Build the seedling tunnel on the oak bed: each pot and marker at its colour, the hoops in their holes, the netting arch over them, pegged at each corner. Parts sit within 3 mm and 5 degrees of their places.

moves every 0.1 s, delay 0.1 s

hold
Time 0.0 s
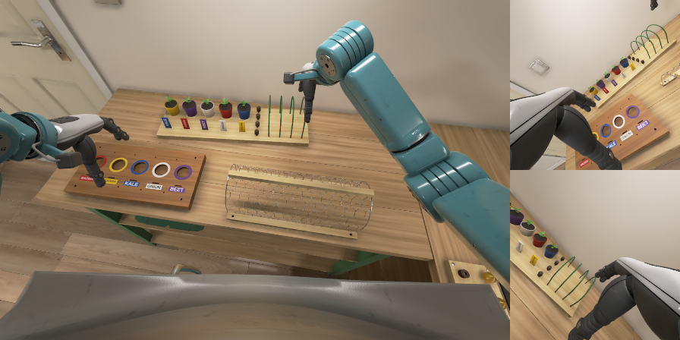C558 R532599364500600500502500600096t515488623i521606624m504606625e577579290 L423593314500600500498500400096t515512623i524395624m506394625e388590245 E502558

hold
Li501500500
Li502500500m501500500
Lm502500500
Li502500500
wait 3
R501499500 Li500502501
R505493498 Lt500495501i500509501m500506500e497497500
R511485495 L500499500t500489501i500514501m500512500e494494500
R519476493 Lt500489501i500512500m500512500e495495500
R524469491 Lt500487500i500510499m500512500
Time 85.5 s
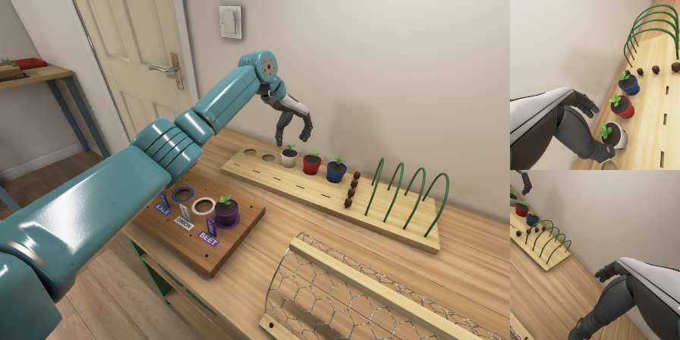C537 R610545275500600500545500589096t515488623i521606624m504606625e624549211 L524577386500600500410500457065t515493625i523414625m506413625e462550324 E527537

hold
L500508500
L500517501
L499524501
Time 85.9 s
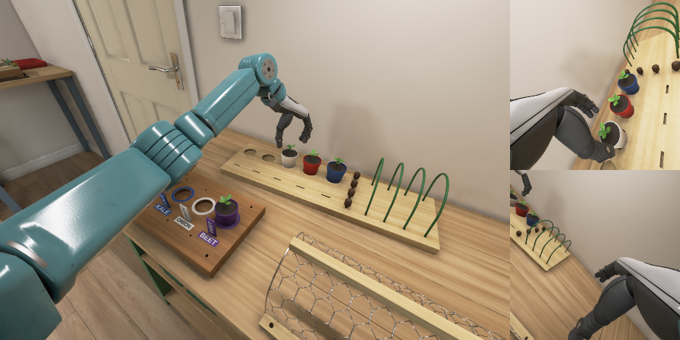C537 R610545275500600500545500589096t515488623i521606624m504606625e624549211 L524581386500600500410500457065t515493625i523414625m506413625e461552324 E527537

L499525500
L500522500
L500517500
L500510500
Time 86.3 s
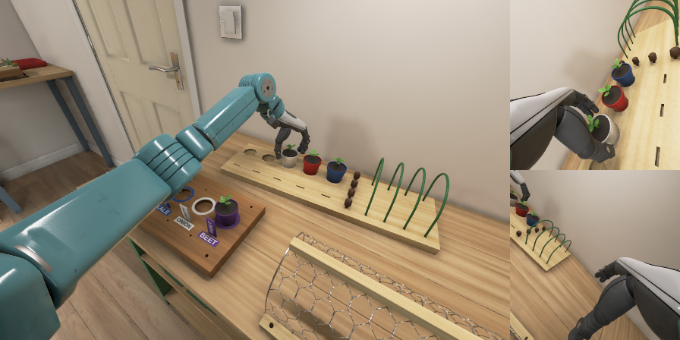C537 R610545275500600500545500589096t515488623i521606624m504606625e624549211 L524590386500600500410500457065t515493625i523414625m506413625e460557323 E527537

hold
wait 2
Lt500495500i500505500m500505500
hold
Li500505500m500505500
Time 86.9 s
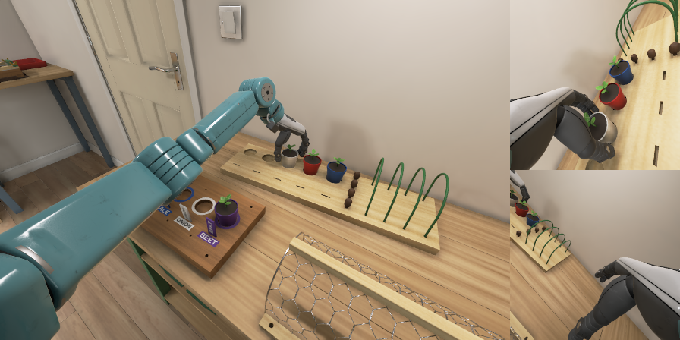C537 R610545275500600500545500589096t515488623i521606624m504606625e624549211 L524591386500600500410500457063t515492625i523414625m506414625e460558323 E527537

Lt500496500i500505500m500505500
Lt500496500i500505500m500505500
Lt500496500i500505500m500505500
Lt500496500i500505500m500505500
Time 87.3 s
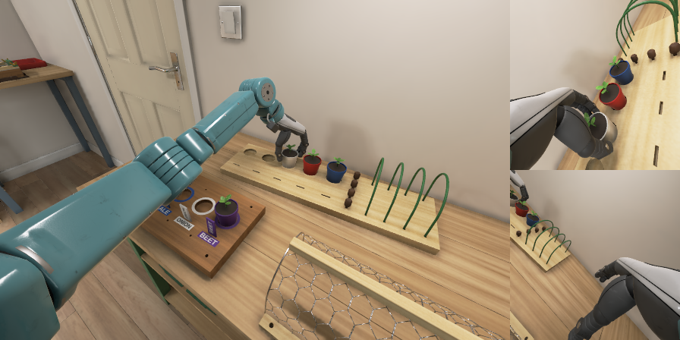C537 R610545275500600500545500589096t515488623i521606624m504606625e624549211 L524591386500600500410500457051t515487625i523421625m506421626e460558323 E527537

Lt500496500i500505500m500505500
Lt500496500i500505500m500505500
Lt500499500i501500500m500501500
Lt500494499i500501500m500502499
Lt500490498i500503499m500503498
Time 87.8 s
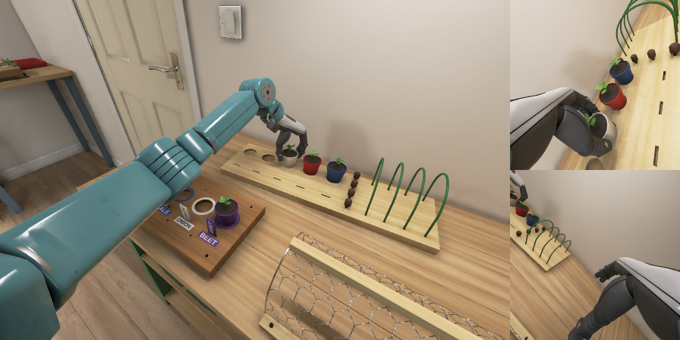C537 R610545275500600500545500589096t515488623i521606624m504606625e624549211 L524591386500600500410500457044t515485625i524426626m506426626e460558323 E527537

L500496500t501489498i499505499m500504498
L500489500t501489499i499506499m500506499
L495484496i499506499
L487486489500501500500
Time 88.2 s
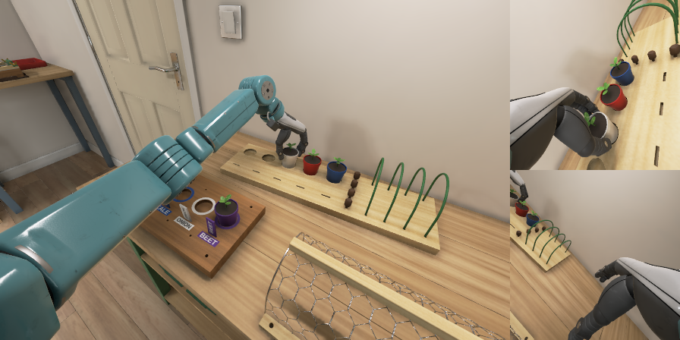C537 R610545275500600500545500589096t515488623i521606624m504606625e624549211 L524588386500600500410500457042t515483624i524426625m506426625e459557323 E527537

L476491481
L467494474
L462496470500501500500e449521496
L460499468499502500500e449517493
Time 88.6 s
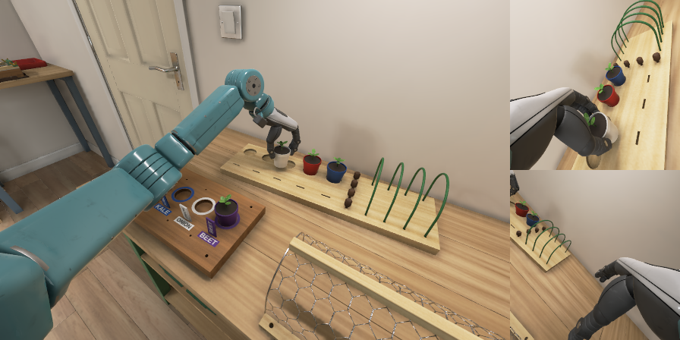C537 R610545275500600500545500589096t515488623i521606624m504606625e624549211 L513584377500600501410500457042t516483625i524426625m506426626e441565323 E527537

L460500467
L460500468499501500500
L460500468499502500500
L460501468
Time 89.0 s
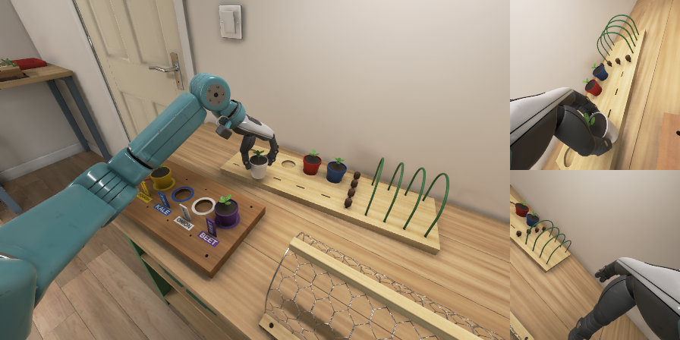C537 R610545275500600500545500589096t515488623i521606624m504606625e624549211 L496584363500600501409500459042t516483625i524426625m506426626e421571317 E527537

L460500468499501500500
L460500468499501500500
L461500469499502500500
L463500471
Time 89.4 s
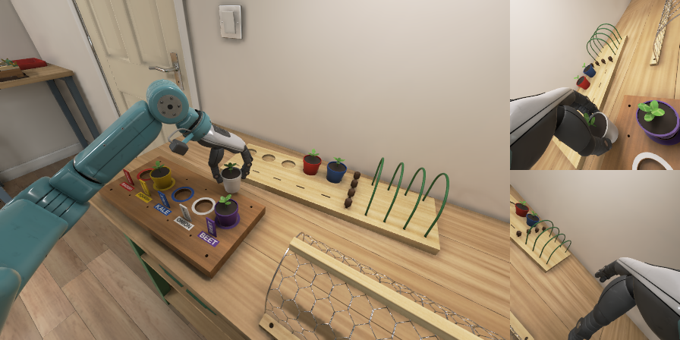C537 R610545275500600500545500589096t515488623i521606624m504606625e624549211 L481584351500600500408500461042t516483625i524426625m506426626e406571310 E527537

L469500476
L478500482
L487500490
L495500496500501500500
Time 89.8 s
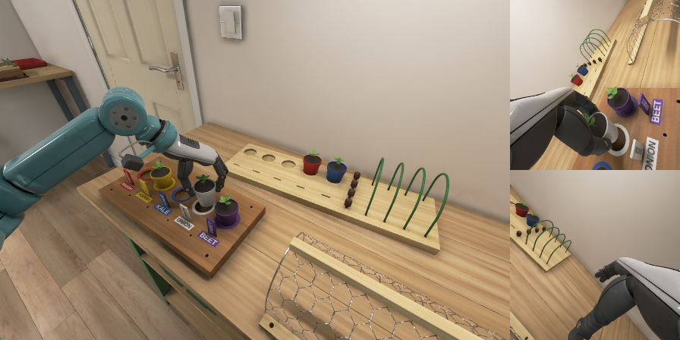C537 R610545275500600500545500589096t515488623i521606624m504606625e625549211 L469584341500600500408500462042t516483625i524426625m506426626e390564299 E527537

hold
hold
hold
hold
L499503500
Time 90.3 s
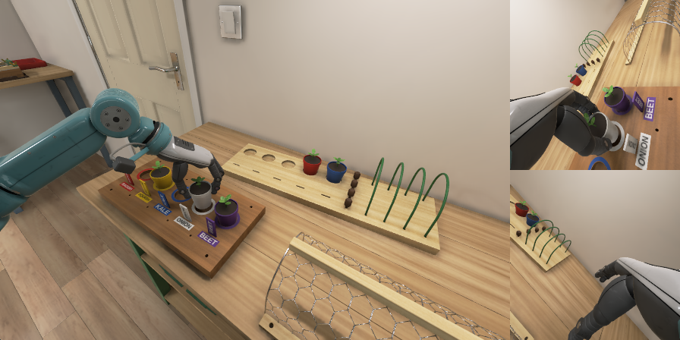C537 R610545275500600500545500589096t515488623i521606624m504606625e624549211 L467584340500600500407500463042t516483625i524426625m506426626e388563298 E527537

L499505500501500500500
L499506500
L500506501
L500506501
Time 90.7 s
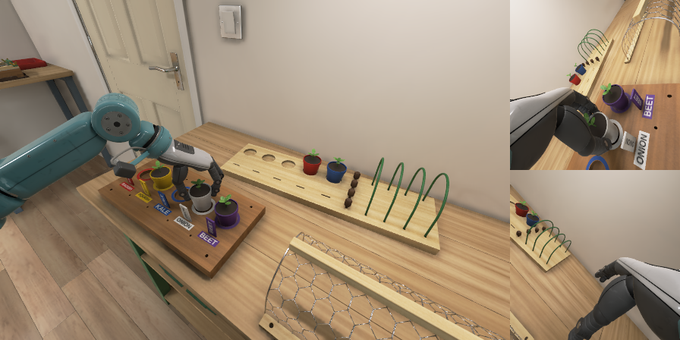C537 R610545275500600500545500589096t515488623i521606624m504606625e624549211 L467586340500600501407501463042t516483625i524426625m506426626e387563297 E527537

L500506500
L500505500
L500504500
hold
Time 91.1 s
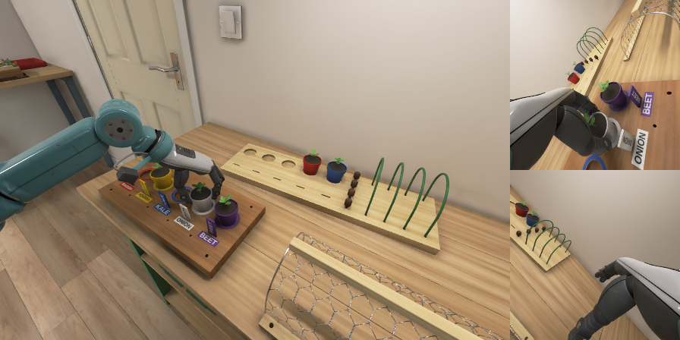C537 R610545275500600500545500589096t515488623i521606624m504606625e624549211 L467589340500600501407501463042t516483625i524426625m506426626e387564296 E527537

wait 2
Lt500494499i500503500m500503499
Lt499500500i500501500m500501500
Lt500501500i500499500m500499500
Lt500502500i500498500m500498500
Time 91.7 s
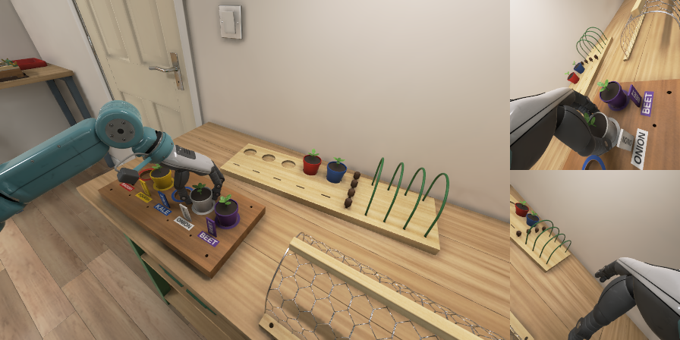C537 R610545275500600500545500589096t515488623i521606624m504606625e624549211 L467589340500600501407501463043t515484625i524426625m506426626e387564296 E527537

Lt500502500i500497500m500497500
Lt500502500i500497500m500497500
Lt500507500i500492500m500491500
Lt500507500i500490500m500490500
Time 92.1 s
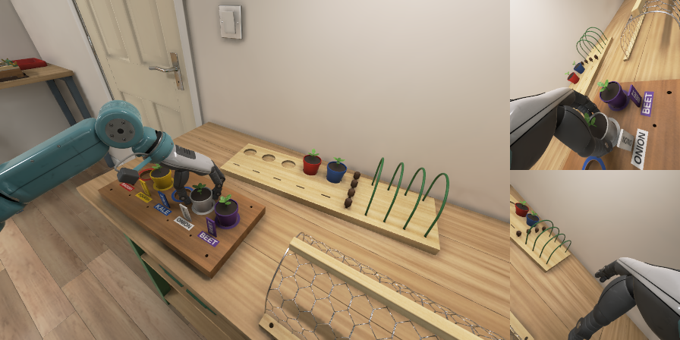C537 R610545275500600500545500589096t515488623i521606624m504606625e624549211 L467589340500600501407501463048t515486625i524423625m506423626e387564296 E527537

Li500492500
hold
hold
hold
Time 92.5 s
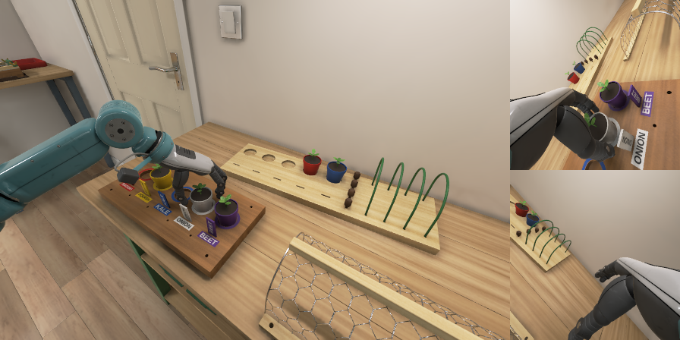C537 R610545275500600500545500589096t515488623i521606624m504606625e624549211 L467589340500600501407501463064t515493625i524414625m506413626e387564296 E527537

L500495500
L500487500
L500478500
L500470500
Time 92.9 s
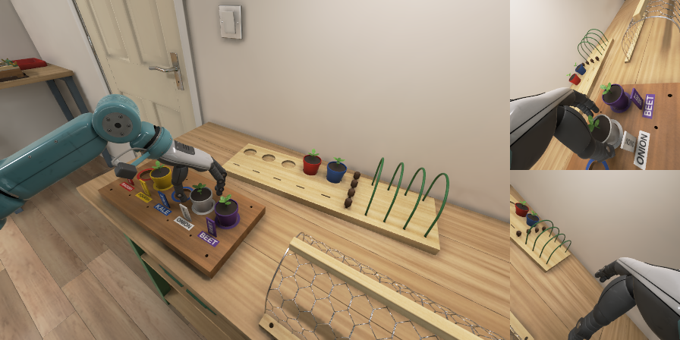C537 R610545275500600500545500589096t515488623i521606624m504606625e624549211 L467585340500600501407501463065t515493625i524414625m506413626e387563297 E527537

L503471501
L508479504
L519487510500499500500
L531492516
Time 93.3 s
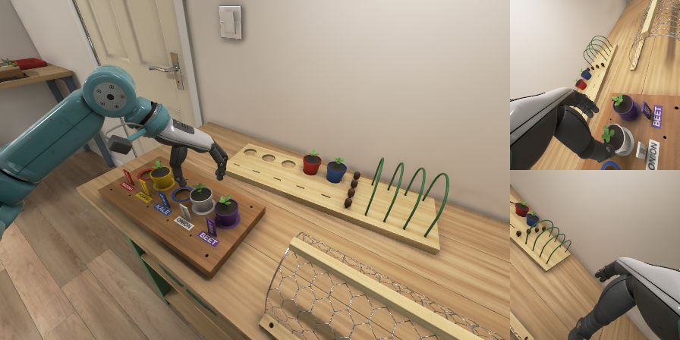C537 R610545275500600500545500589096t515488623i521606624m504606625e625549211 L469575341500600501407501463065t515493625i524414625m506413626e391562302 E527537

L541495521500499500500
L545498523500499500500
L546499523
L547500524500499500500
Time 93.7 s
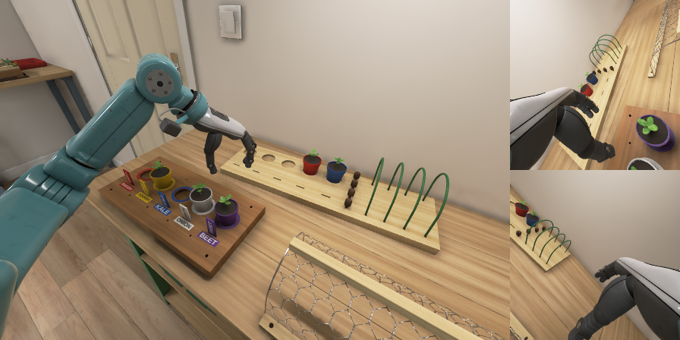C537 R610545275500600500545500589096t515488623i521606624m504606625e624549211 L487573350500600500408500461065t515493625i524414625m506413626e410566314 E527537

L547501524500498500500
L547502524
L546501524501499499500
L546501525501499499500
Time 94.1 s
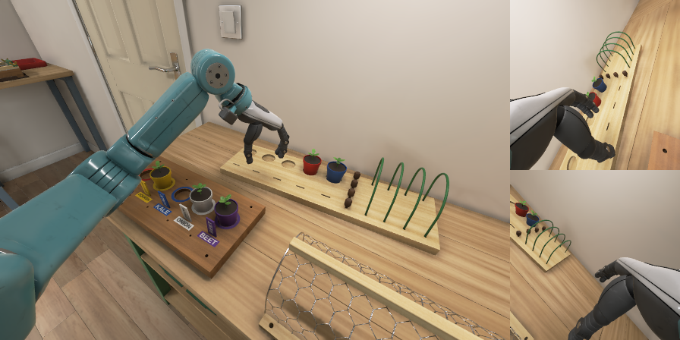C537 R610545275500600500545500589096t515488623i521606624m504606625e624549211 L507573360499600500409499460065t515493625i524414625m506413626e430564322 E527537

L547502525501498499500
L547503524
L545504524500499499500
L542506523500499499500
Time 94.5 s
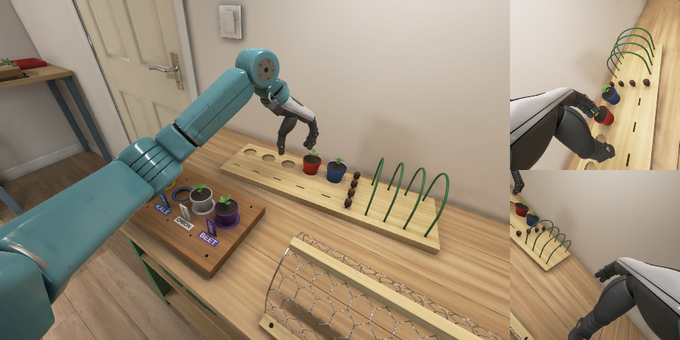C537 R610545275500600500545500589096t515488623i521606624m504606625e624549211 L526573371500600500409499458065t515493625i524414625m506413626e451558324 E527537

L534508518
L522510512501499500500
L511509507
L504505504
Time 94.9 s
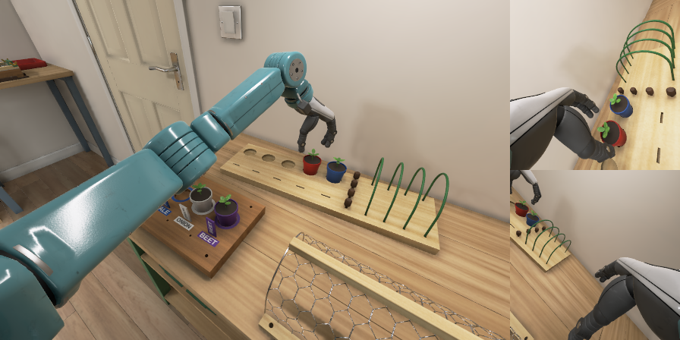C537 R610545275500600500545500589096t515488623i521606624m504606625e624549211 L539576377499600499410499457065t515493625i524414625m506413626e468550322 E527537

hold
hold
hold
hold
L500508500
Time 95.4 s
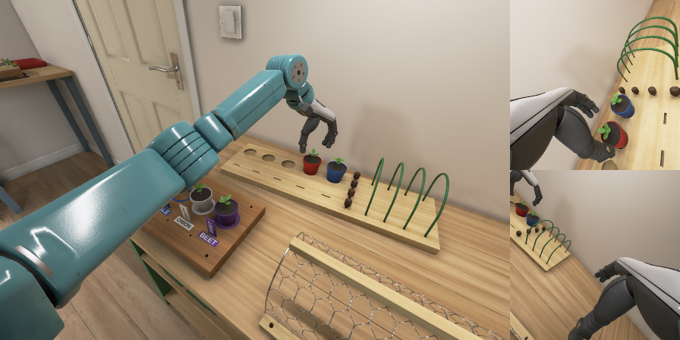C537 R610545275500600500545500589096t515488623i521606624m504606625e624549211 L539577378500600500410500457065t515493625i524414625m506413626e469550321 E527537

L501517500
L500524500
L500525500
L500522500
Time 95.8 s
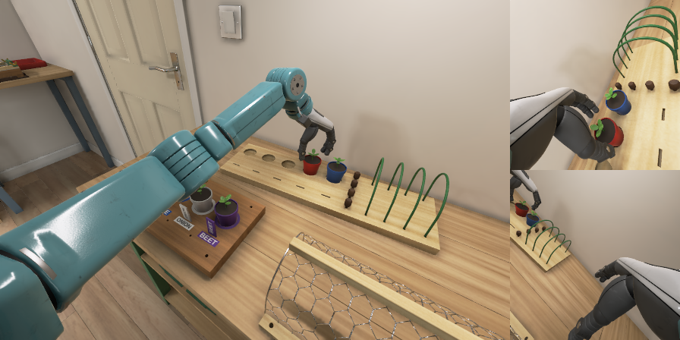C537 R610545275500600500545500589096t515488623i521606624m504606625e624549211 L539585378500600500410500457065t515493625i524414625m506413626e468554321 E527537

L500517500500499499500
L500510500
L500503500500500500500
hold
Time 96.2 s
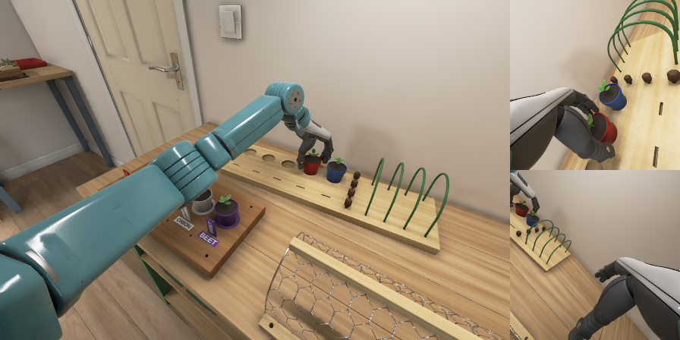C537 R610545275500600500545500589096t515488623i521606624m504606625e625549211 L540591378500600500410500456065t515493625i524414625m506413626e467558321 E527537

L500500500
Lt500498500i500503500m500503500
Lt500496500i500505500m500505500
Lt500496500
Lt500496500i500505500m500505500
Lt500496500i500505500m500505500
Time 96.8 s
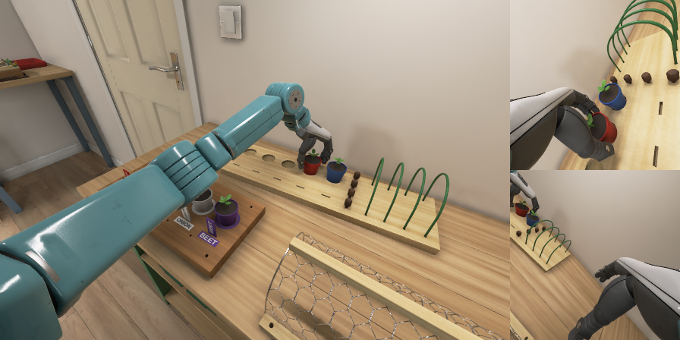C537 R610545275500600500545500589096t515488623i521606624m504606625e624549211 L540591378500600500410500457058t515490625i524418625m506417626e467558321 E527537

Lt500496500i500505500m500506500
Lt500496500i500505500m500506500
Lt500496500i500505500m500506500
Lt500496500i500505500m500506500
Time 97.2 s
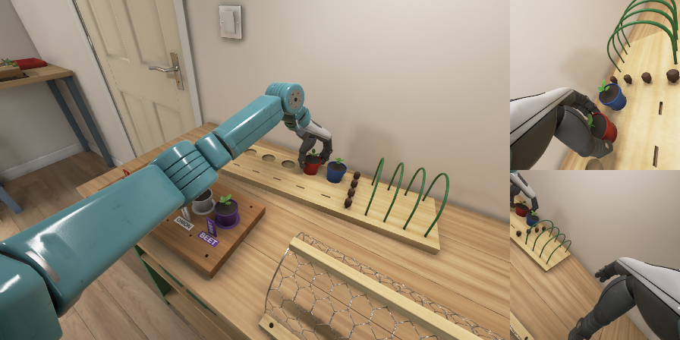C537 R610545275500600500545500589096t515488623i521606624m504606625e624549211 L540591378500600500410500457048t515486625i524423625m506423626e467558321 E527537

Lt500501500i500505500m500501500
Li500505500m500500499
Lt500496500i500501500m500503499
Lt500490499i499502500m500505499
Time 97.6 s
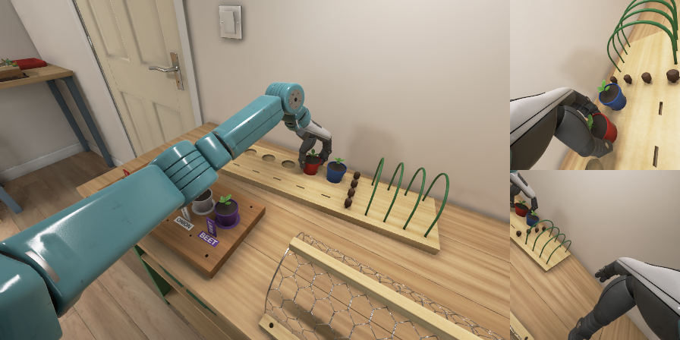C537 R610545275500600500545500589096t515488623i521606624m504606625e624549211 L540591378500600500410500457045t515486625i524428626m506426626e467558321 E527537

Lt501486498i499503499m500506499
L500499500
L499492500t501487498i499506499m500508498
L497485500t500488498
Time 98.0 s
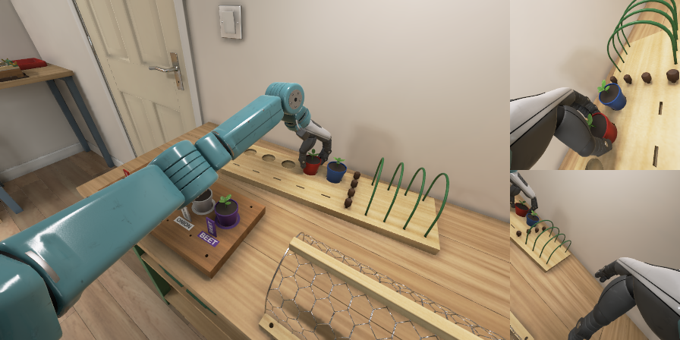C537 R610545275500600500545500589096t515488623i521606624m504606625e624549211 L540591378500600500410500457042t516484625i524427626m506427626e467558321 E527537

L487482499
L474483498
L461485498500501500500
L452487497e455507507
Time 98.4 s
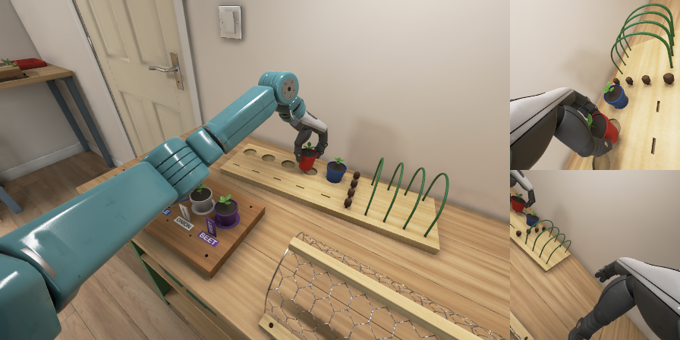C537 R610545275500600500545500589096t515488623i521606624m504606625e624549211 L534584377500600500410500457042t515484624i524428626m506427626e462558322 E527537

L448488497
L448490497
L448490497500501500500
L448491497
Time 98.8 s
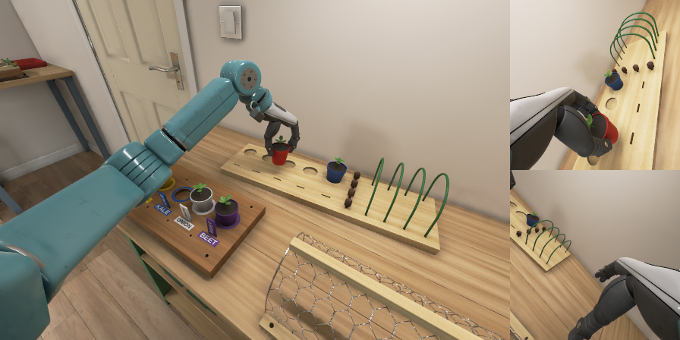C537 R610545275500600500545500589096t515488623i521606624m504606625e625549211 L513579376500600500410500457042t515484624i524428626m506427626e443561324 E527537

L448490497499501500500
L448490497
L448490497499501500500
L448491497
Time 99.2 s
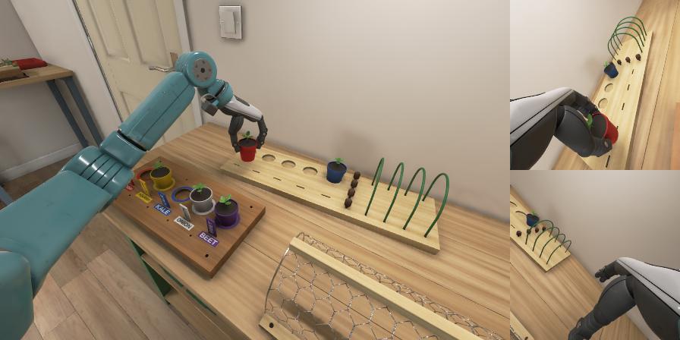C537 R610545275500600500545500589096t515488623i521606624m504606625e624549211 L491575374501600500409501458042t515484624i524428626m506427626e426562321 E527537

L448491498500501501500
L448491497
L448490497500501500500
L448490497
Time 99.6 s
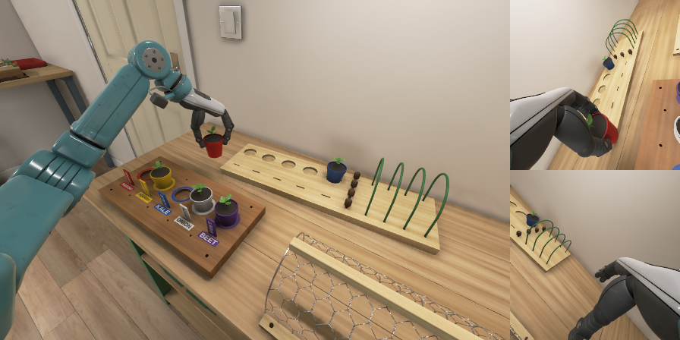C537 R610545275500600500545500589096t515488623i521606624m504606625e624549211 L468571373500600501409500460042t515484624i524428626m506427626e411560316 E527537

L448491497
L449491497499501501500
L453493498
L457498498
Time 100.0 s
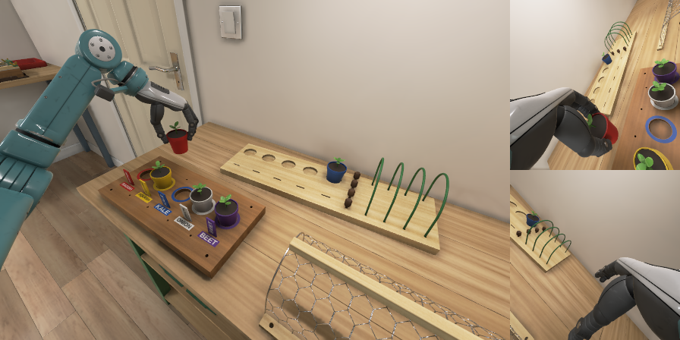C537 R610545275500600500545500589096t515488623i521606624m504606625e625549211 L446567372501600500408501461042t515484624i524428626m506427626e399557310 E527537

L461504498500500500500
L465509498500501500500
L471515498e483494485
L478521499e485497485
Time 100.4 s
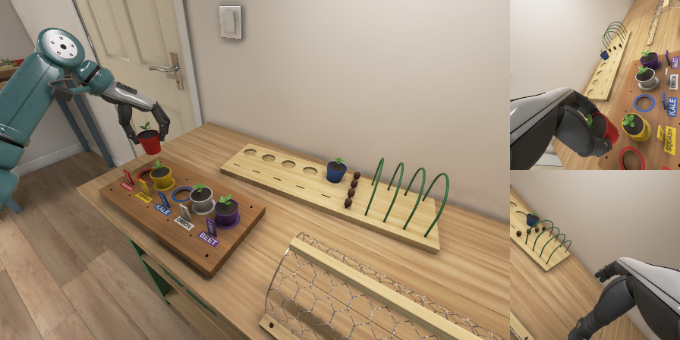C537 R610545275500600500545500589096t515488623i521606624m504606625e625549211 L429568371501600500408501462042t515484624i524428626m506427626e392554304 E527537

L484527499
L489531499
L493527500
L497520500
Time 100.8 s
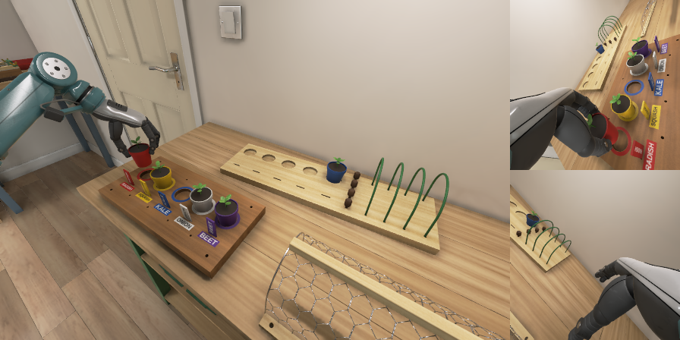C537 R610545275500600500545500589096t515488623i521606624m504606625e624549211 L421579370501600500408500462042t515484624i524428626m506427626e386554298 E527537

L499511500
hold
hold
hold
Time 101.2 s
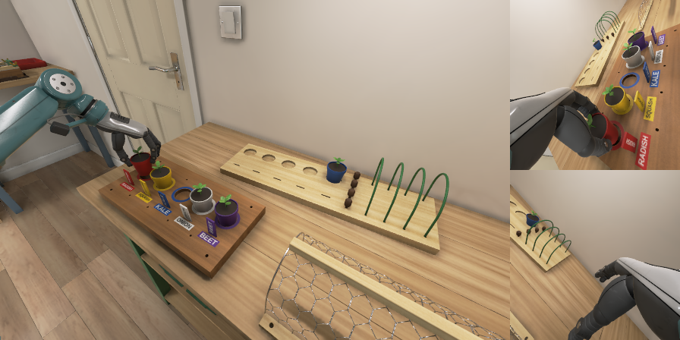C537 R610545275500600500545500589096t515488623i521606624m504606625e624549211 L421584370500600500408500462042t515484624i524428626m506427626e385555297 E527537

L500500500500501500500
hold
hold
hold
L501503500501500499500
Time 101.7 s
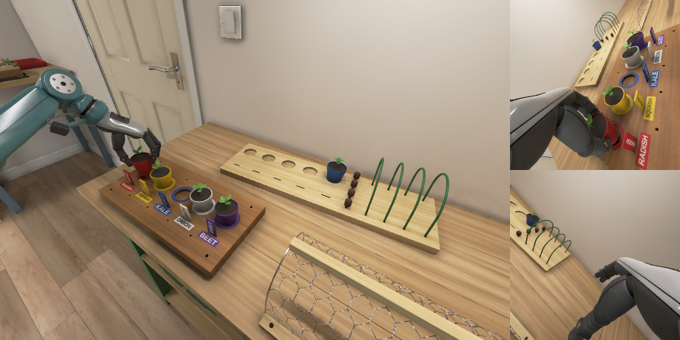C537 R610545275500600500545500589096t515488623i521606624m504606625e624549211 L421584370500600500407500463042t515484624i524428626m506427626e385555297 E527537

L501506500501500498500
L501507500500500498500
L500506500
L500506500
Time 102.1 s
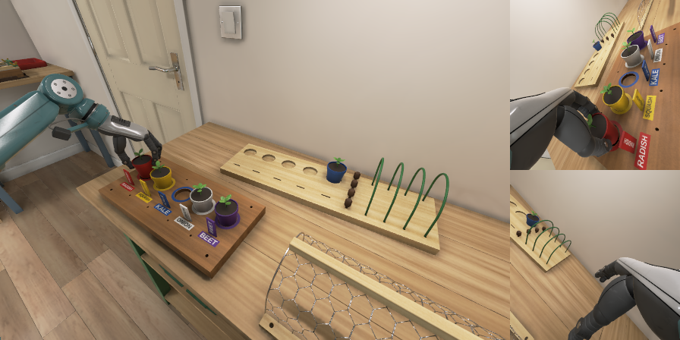C537 R610545275500600500545500589096t515488623i521606624m504606625e624549211 L421587370503600501407503463042t515484624i524428626m506427626e385555296 E527537

L500506500
L500505500
L500503500
L500502500
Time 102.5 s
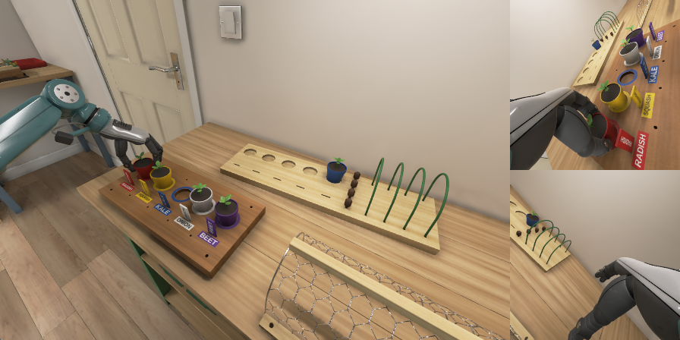C537 R610545275500600500545500589096t515488623i521606624m504606625e624549211 L421589370503600501407503463042t515484624i524428626m506427626e384556296 E527537

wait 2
Lt500494500i500503500m500504499
Lt500501500i500501500m500501500
Li500499500m500499500
Lt500501500i500498500m500498500
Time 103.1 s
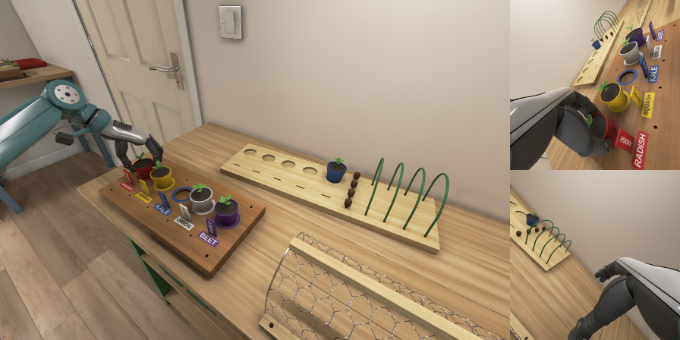C537 R610545275500600500545500589096t515488623i521606624m504606625e624549211 L421589370503600501407503463043t515485625i524428626m506427626e384556296 E527537

Lt500501500i500497500m500497500
Lt500502500i500497500m500497500
Lt500507500i500490500m500490500
Lt500508500i500488500m500489500
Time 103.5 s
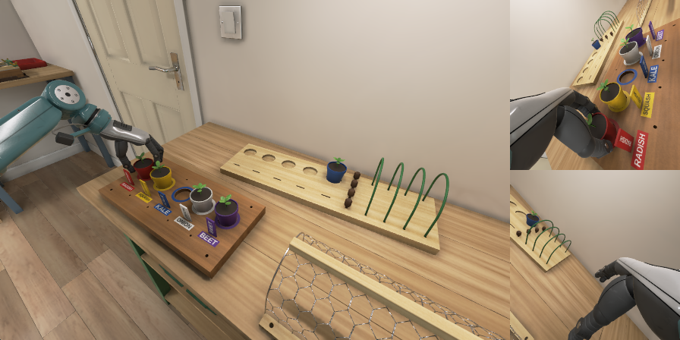C537 R610545275500600500545500589096t515488623i521606624m504606625e624549211 L421590370503600501407503463047t515487625i524425626m506424626e384556296 E527537

Lt500505500
Lm500496499
hold
hold
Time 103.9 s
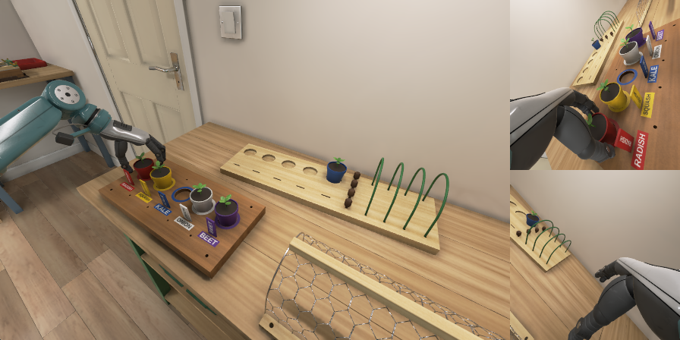C537 R610545275500600500545500589096t515488623i521606624m504606625e624549211 L421590370503600501407503463065t515493625i524413626m506414625e384556296 E527537

L500495500
L500485500
L500475500
L500469500
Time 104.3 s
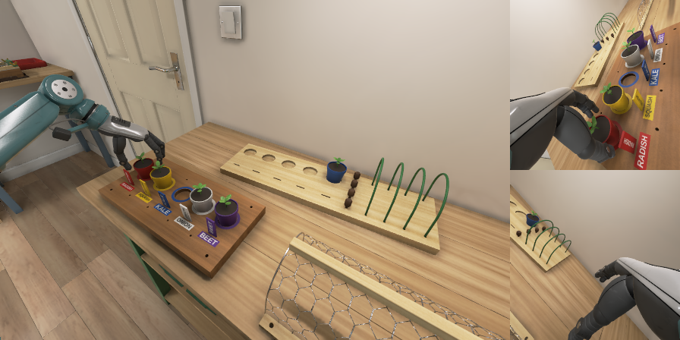C537 R610545275500600500545500589096t515488623i521606624m504606625e624549211 L421585370503600501407503463065t515493625i524413626m506414625e385555296 E527537

L505472500
L513479499
L525487499
L539493500
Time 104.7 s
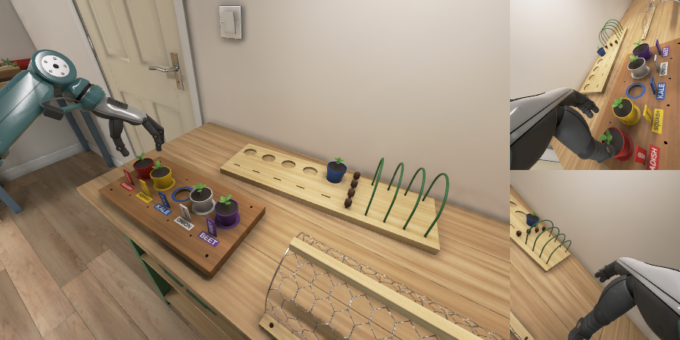C537 R610545275500600500545500589096t515488623i521606624m504606625e624549211 L425575370503600501407503463065t515493625i524413626m506413625e387554299 E527537

L549496500500499500500
L554498499
L555499499500499500500
L555500499
